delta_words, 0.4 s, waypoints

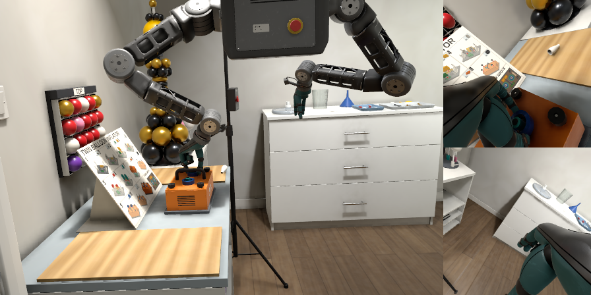R 341 222 1591, 0 100 0, 7 0 100, 96, tips 15 -12 123, 21 106 124, 4 106 125, -13 107 122. L -130 370 1277, -1 100 -1, 85 1 -53, 24, tips 15 -20 124, 16 -72 125, 6 -45 63, -11 -42 56. Base. Camera 476, -1 22 98, 100 6 0

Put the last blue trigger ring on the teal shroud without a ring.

R right 0 L left 2 down 1 near 2 close 15t501486497i502515497m500500500r500500500 B500500500
